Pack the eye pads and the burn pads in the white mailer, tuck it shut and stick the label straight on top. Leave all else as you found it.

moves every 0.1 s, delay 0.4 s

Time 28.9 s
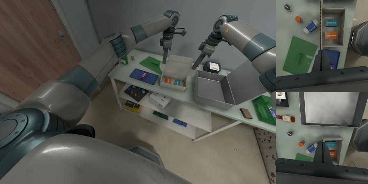C551 R599602386492600505449500414002e616545298 L549602402509600499490500401002e470552362

R496499496499527500500 L501499495500473499500e499501500
R496499496499527500500 L501499495500474499500
R496500496499527500500 L501499495500474500500
R496500497500526500500 L502499495500474500500
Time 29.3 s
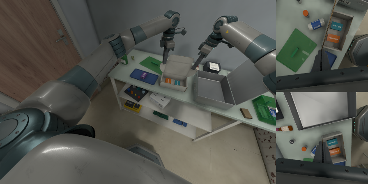C551 R598602385494600507428500431002e618546297 L549602401508600502518500402002e469553362

R496500497500526500500 L502499496500473499500
R496500497499526500500 L502499496500473499500
R496499498499527500500 L502499496500473499500
R496499498499527500500 L502499496500474499500
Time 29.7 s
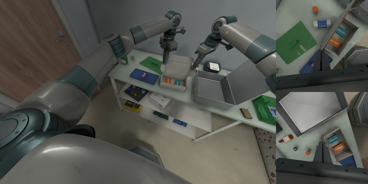C551 R597602384496600508409500458002e619546296 L550602400507600504548500412002e469553362

R496499498499527500500 L502499496500474499500
R496499498499526500500 L502499497500474500500
R496499498499526500500 L502499497500474500500
R496499498499526500500 L502499498500473500500
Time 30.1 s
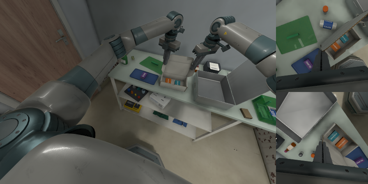C551 R596602384498600509402500482002e619546296 L551602399506600506568500427002e470553362

R496500498501526500500 L502499497501474499500
R496500496502524500500 L501500495503476498500e501503500
R496501493507520498500 L499501492507481497500e490504502
R495503487512514497500e525504481 L496502487513487495500
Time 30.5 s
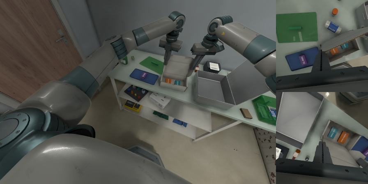C551 R595602384501600509400500509002e619546296 L552602398504600507586500449002e472554362

R494505481517508495500 L494504482518492494500
R494506477521504494500 L492506478521496492500
R493508475523502493500 L491507476524498492500
R493509475524501492500 L491509476525499492500
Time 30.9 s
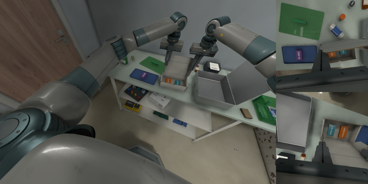C551 R594602383505599515405500532002e622546294 L552602396505599514595500469002e469555362

R493511475524500492500 L491510477525500492500
R494512476524500492500 L491511478525500492500
R494513477524500492500 L491512479525500492500
R494514479524500492500 L491513480525500492500
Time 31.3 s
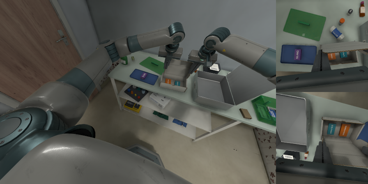C551 R591606376514590541406499535002e634550283 L550605389513590541596499472002e459561364

R495513481522500493500 L492512481523500492500
R495511484519500494500 L493510484519500493500
R497508487514500496516 L495507488514500495500
R498505492 L496504493509500497500
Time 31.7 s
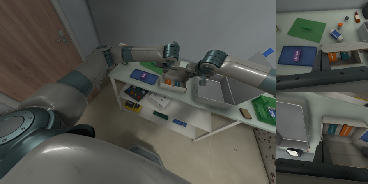C551 R589609370520577561406498534002e641557275 L548609383519577561596498472002e454567363

R498502493504500498500
R497497493 L499502498502500499500
R500494486501499499500e505497494 L499502498502500499500
R506490477501499499500e512493485 L499502498503500499500
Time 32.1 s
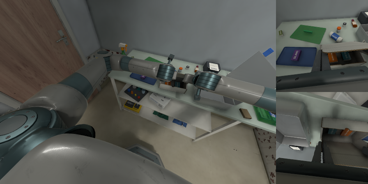C551 R588612366524564573406497534018e643565270 L546611380524564573596497471002e452573362

R515489472501499498500e518492475 L499503497505500498500e500505500
R523489472e521493468 L499505496508500497500
R524493478e520493469 L498508495513500496500
R518496486e513497478 L497513494518500494500
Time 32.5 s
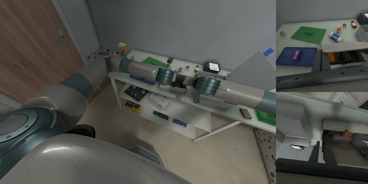C551 R589610362524563574406498533018e645564268 L546612379524562575596497471002e453574362

R510498493500500500500e506500488 L497516494521500493500
Re503499495 L497517493522500492500
L498515494519500493500
L499511494514501495500
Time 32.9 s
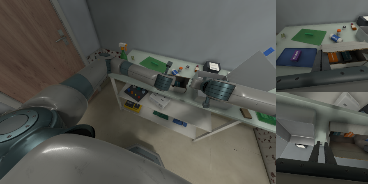C551 R595608355525562575405499532018e650562260 L546614378526551582596498471002e453577362

L499504497506500498500
L500496500496500501500
L500490502487500504500
L501484504481500506500e494475509
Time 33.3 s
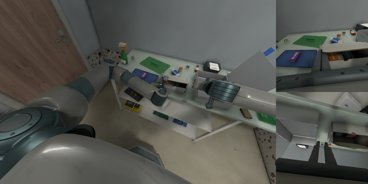C551 R596607355525562575405498532018e651561258 L545618377529531591596497471002e455585359

L501482506478501507500e494470509
L501481507478501508500e495468509
L502482506480501507500e495472508
L501485505483501506500
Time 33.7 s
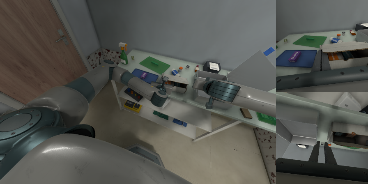C551 R596607355525562575405499532018e651561258 L546617377528540587596497471002e454582360

L501489503488501504500
L500493501
hold
hold
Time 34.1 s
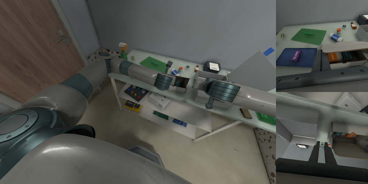C551 R596608355525562575405499532018e651561258 L546612379524561576595499470002e452573362

hold
hold
hold
hold
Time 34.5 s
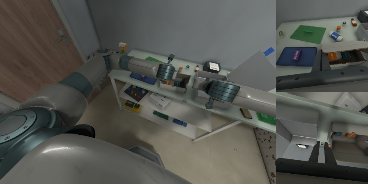C551 R596607354525562575405499532018e651561258 L546611380523566571595499470002e452571363

R498498499
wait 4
R501499502498499501496 L499499499500500499512
R503499505494499503492 L499499499500500499516
R506498511489498506500 L498497497
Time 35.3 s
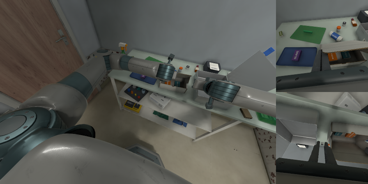C551 R596607354525562575405499532018e651561259 L546610380523566572595499470002e452571363

R507498516485496509497 L497494493
R508497519482495511500 L494486483
R509496520480495512495 L491478472501500500506
R509494520480495512500 L488469462501500501500e513477503
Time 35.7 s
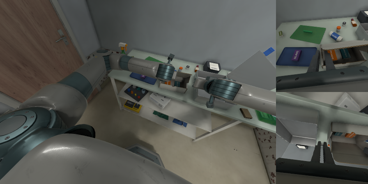C551 R597607356522566572405498532010e651559259 L546610379524566571595498470018e452571363

R508494520480495512500 L487464458501502503510e516455505
R506497522480495513500 L491465464501505506500e514442506
R502499526481495515500 L496469473502509510510e514435504
R495505532483495517500 L502474485502512514500e510430501
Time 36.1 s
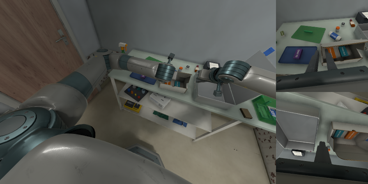C551 R600607362511581557404493528000e650553261 L544605372524565572595498470024e453569363

R490510538485496519500 L507477494503515517510e509435498
R486513541487497519500 L511478500503517518500
R485515543488497520500 L514479503503517519510
R484515541489497518500 L514481505502516518500
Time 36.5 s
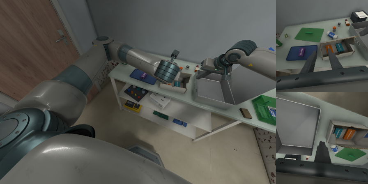C551 R602607370495592538404484525000e645550269 L543595363524566571592507462044e458550365

R485514538490498517500 L515483507502515516500
R481516533492498517500 L515484508502515515510
R474520529494499517500 L517484509503516516500
R464527523498499517500 L518484511504517517510
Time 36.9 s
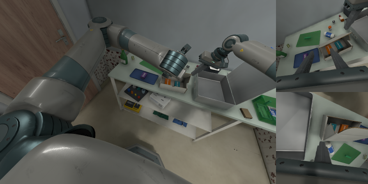C551 R597612385471593522409466525000e633554284 L547588364523569569579528446064e461535363

R454533516501499517500 L519485512504517518500
R452534511504500516500 L520487513504518518508
R458529507504500513500 L520490513503518518500
R469520504503501509500 L517493512503516516500e511485494
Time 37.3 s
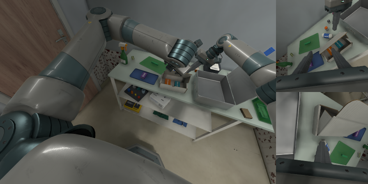C551 R589619394454587515417451526000e617559297 L553584367523571567563542434084e463528361

L513495510503513513500
R491504500501501503500 L508497507502509509500
R497501499501500501500
L502499501
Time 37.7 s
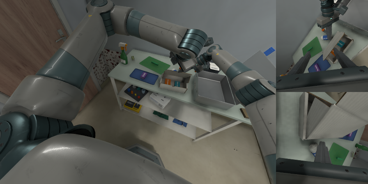C551 R577628396443580518423440524000e611569299 L558581371521572566543554427092e466522359

hold
hold
R499498498
hold
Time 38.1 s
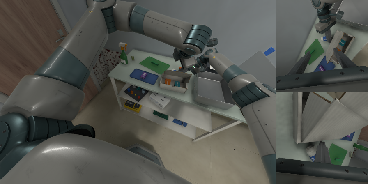C551 R575629397441579519425438524000e611571299 L561580373520573565532558425092e468520359

hold
hold
R499499497 L499502501
R498499496 L500506502501500500500
R497500494 L500510504
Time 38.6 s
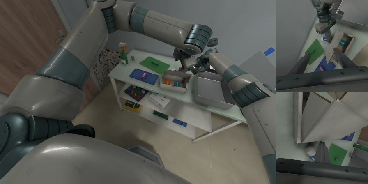C551 R575629397441579519425438524000e611571299 L561580373521573565532558425092e468520359

R496500492500499500500 L501513504501499500500
R496500492 L500514503
R497500493 L500514500
L499513498502500499500
L499513496504500498500
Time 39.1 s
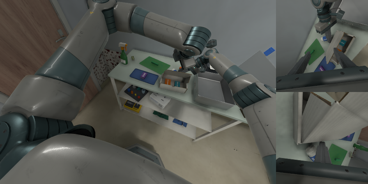C551 R575629396441579519425438524000e613571297 L561583374520573566532558425092e469522359

L498515496505500498500
L498518497505500499500
L498520499
L499522501
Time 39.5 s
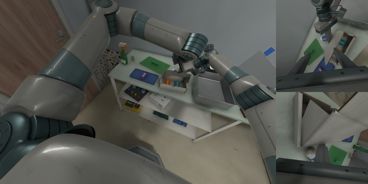C551 R574629395441579519425438523000e614572296 L561587374521572566533559426092e469525360

L499523503
L500523504
L500521507
L500517507e508512500
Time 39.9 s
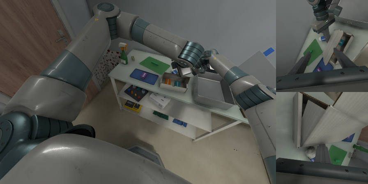C551 R575629395442579519425438523000e614572297 L561591371523570568533560427092e470527361

Le507506499
L499504502
hold
hold
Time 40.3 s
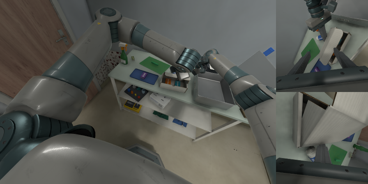C551 R575629395441579519425438523000e614572297 L560597371522570568533560427092e471531361

L500499502502499500500
hold
L500500502
L500503502499499500500
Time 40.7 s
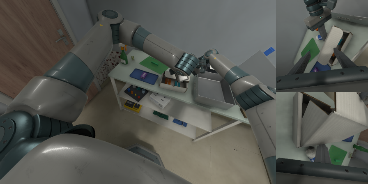C551 R574629395441579519425438523000e615572296 L560598371522569569533561428092e471531361

L500507503496499501500
L500512504492500503500
L500517505488500504497
L500519506484500505500
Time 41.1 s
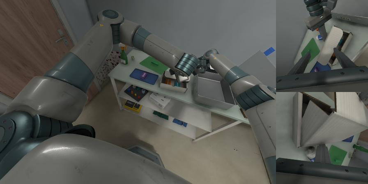C551 R574629395441579519425438523000e615572296 L560599371522569569533561428092e472531361

L501519507481500506500
L501517507479500507500
L501515506478500507500
L501514505479500506500
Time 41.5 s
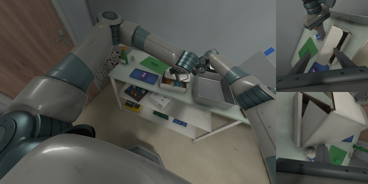C551 R574629395441579519425438523000e615572296 L561603372519577560531553421089e470534361

L501513504481499506500e505510500
L501512504483499505500e509509499
L501511504484499505500
L501510503485500505500
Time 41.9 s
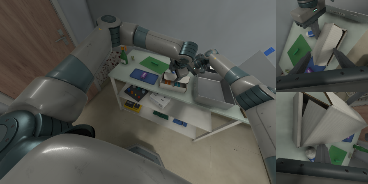C551 R574629395441579519425438523000e615572296 L561608374514589543528538412089e469537362

L501510503486500505500
L502511502488500504500
L502511502491499503496
L502511502
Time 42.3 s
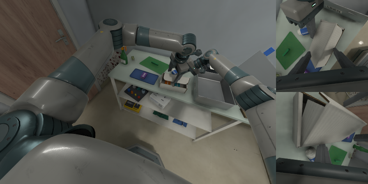C551 R574629395441579519425438523000e615572296 L561612375508597524526522406090e471539362

L502510501500499500487
L501510500504500499500
L500511498507500498500
L499512498507500497500
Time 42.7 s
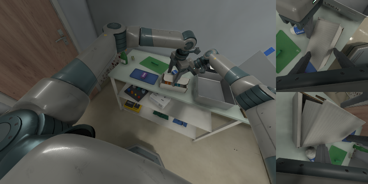C551 R574629394441579519425438523000e615572296 L562615375504599510525509404086e475543361

L499512497507500497505
L499511496502500498500
L499510494495499500500
L500508494489499502500
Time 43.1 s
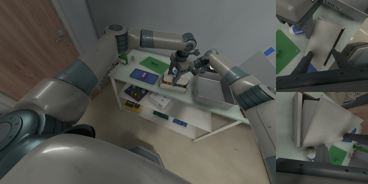C551 R574629395441579519425438523000e615572296 L562617375504599515525514404078e475543361

L500509493484499504506
L500509494481500504500
L500511494481500504500
L500509496484500503500
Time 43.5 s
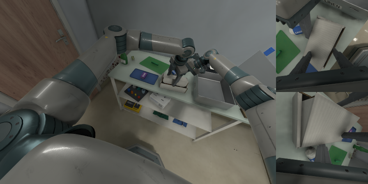C551 R574629395441579519425438523000e615572296 L562620374504599517525515404084e475545361

L500507497487500502500e515510496
hold
L500504498
hold
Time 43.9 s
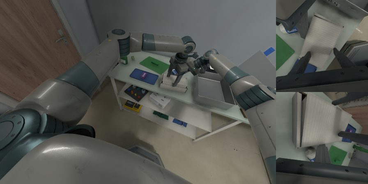C551 R574629394441579518425438523000e615572296 L562622373499600500526500403090e479549360

hold
hold
R500496501 L500499498
R501492504499500499500 L499493499498500500468
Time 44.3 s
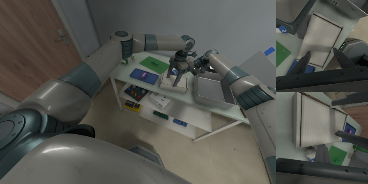C551 R574629394441579518425438523000e615572296 L562622373498600493526494404090e480548360

R502478507499501495500 L497484504499500500500
R501464510499501492510 L493474511500500500460
R495453516503501494507 L487467524502499499467
R488448523509502499500 L481466535504498499469
R482449532517503507500 L478468543505497498500
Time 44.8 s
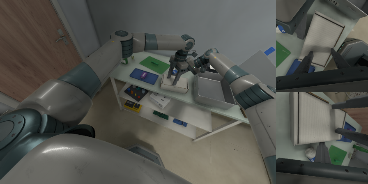C551 R574627395442580518424439524000e613570298 L562621373497600492526493404058e480548359

R480448539523505515500 L478469546506497498500
R482445542527507520500 L481473540505497498500
R486441542529508522506 L484480530504498499500
R492437539530510522500 L490487518e498493500
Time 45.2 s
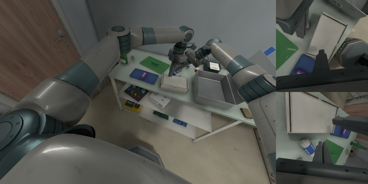C551 R571610404443578527424438519004e612562300 L557610384499600496528496404000e477543360

R500432537530512522500 L494493509502499500500e502495500
R509429533530515522500
R518427529529516522500
R528426524528518522500
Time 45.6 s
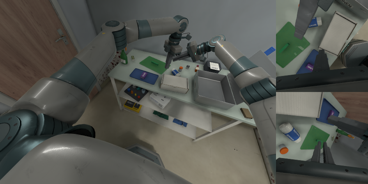C551 R567595415433556549439421505010e615566297 L552605393500600499530499405000e473539361

R537426520527520522504
R547429515525522522500
R554432510523523521500
R562438504521525521500
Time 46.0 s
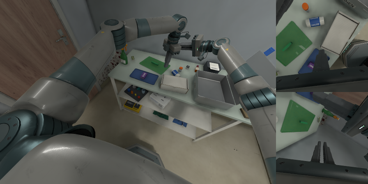C551 R572571426435517574460409485010e618575293 L552605394500600500530500405000e472539361

R568444499519526521500
R574452494517527521500
R578460489515527520505
R581469484512528520500
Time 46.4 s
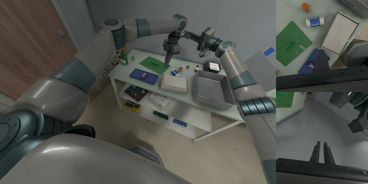C551 R588550430455484588475408471014e619583289 L552605394500600500530500405000e472538361

R582479480510529519500
R581491478506529519500
R580505476501528519500
R576521476495527518500
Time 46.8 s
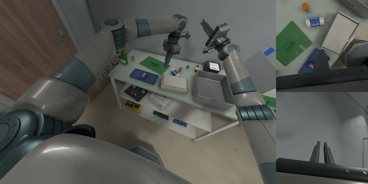C551 R609539428482466592485408463019e621589285 L552605394500600500530500405000e472539361

R571537476489526517500
R563553477483524515500
R554563478479522514504
R543571477475518513500
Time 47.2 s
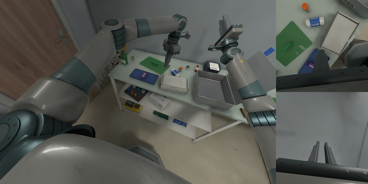C551 R637540421521464591493407464019e629586278 L552605394500600500530500405000e472539361

R533576476472515512500
R523579473469511511500
R514580471468508511500e513487490
R506580468467505510500e512487490
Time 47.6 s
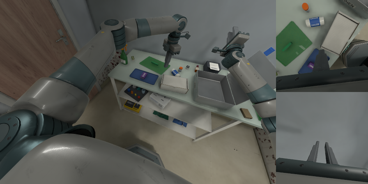C551 R654560414546488588502401486023e636583272 L552605394500600500530500405000e472539361

R498579467466502510500e510487492
R493575468468499509500e507491495
R490568473472498508500e503494498
R493556484480498506500
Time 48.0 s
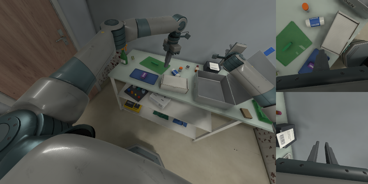C551 R659581407553518583512402514023e640580268 L552604394500600500530500405000e472539361

R497543495487498504500
R500531503
R501520506
R501511504
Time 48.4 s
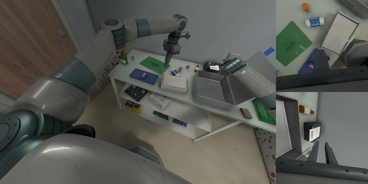C551 R658604399549547573519412543023e642578266 L552605394500600500530500405000e472539361

hold
R499501500
hold
hold
